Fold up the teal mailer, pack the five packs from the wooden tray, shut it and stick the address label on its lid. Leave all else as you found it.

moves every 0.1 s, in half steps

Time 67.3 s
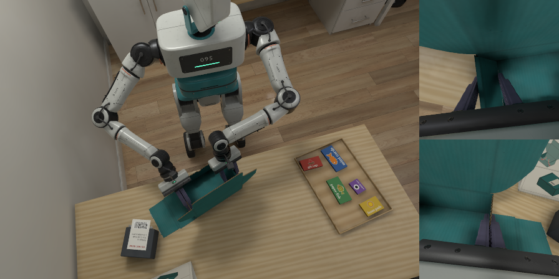C564 R460788302543560432415500447002e372736393 L504788336518594471415500447036e558717391

L519500510500500500464
L514502508
hold
hold
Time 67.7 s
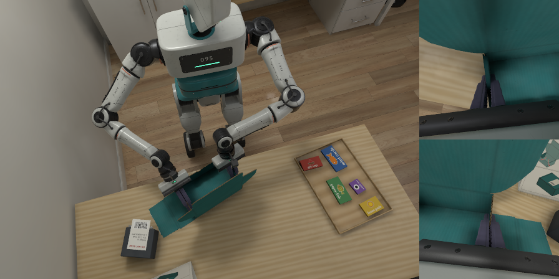C564 R460788302542560432415500447002e372736393 L507788338518594471415499447008e561717392

hold
hold
hold
R498502501500500500518
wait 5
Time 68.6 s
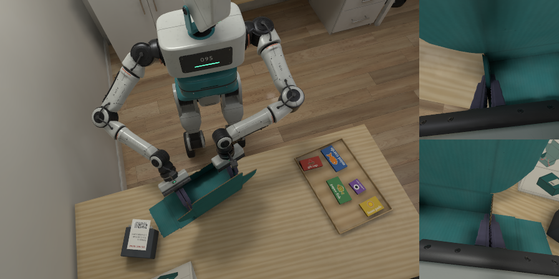C564 R460788302542560432415500447002e372736393 L507788338518594471415500447008e561716392

hold
R500502500
hold
hold
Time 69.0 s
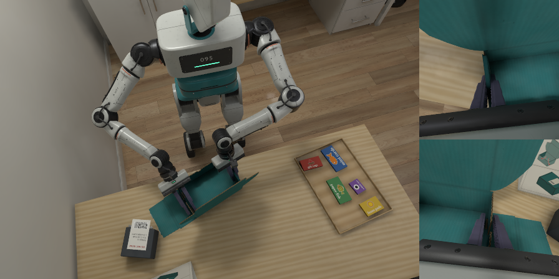C564 R459788303542560432415500447020e371736393 L507788338518594471415500447008e561716392

hold
hold
R496478508
R486440524
R478414538
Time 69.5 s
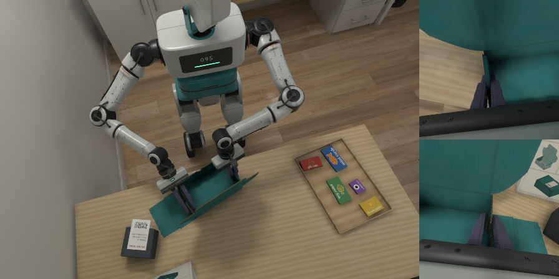C564 R458782305542560432415500447020e368733394 L507788338518594471415500447008e561716392

R480410544500496500500
R501428549500486500500
R528460558502474499500
R546486562502466499500e487474505
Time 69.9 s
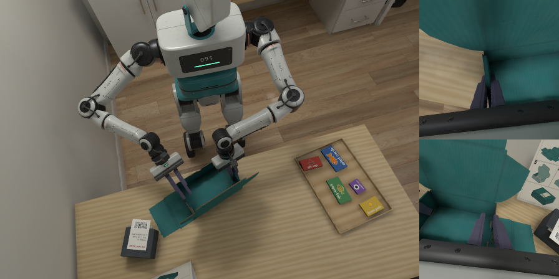C564 R457768314547560435419500441020e361725398 L507788338518594471415500447008e561716392

R552496562500464500500e492480501
R554498561499462498500e497484497
R554500559499462498500
R554500559500462500500
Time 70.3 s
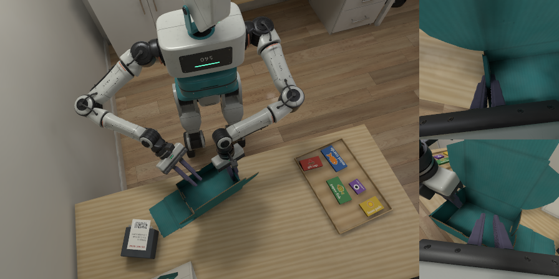C564 R469767330565559452441500420020e360722397 L507788338518594471415500447008e561716392

R554498561500462500500
R554498561500462500500
R552500562502462499500
R556502558501464497500
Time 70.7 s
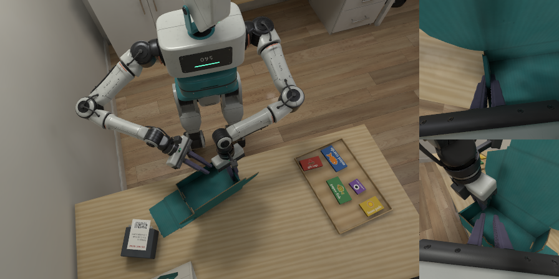C564 R481766343575559472465500406020e362721394 L507788338518594471415500447008e561716392

R563506556499466498500
R564516540500476500500
R557532517500488500500
R541542502e535522479
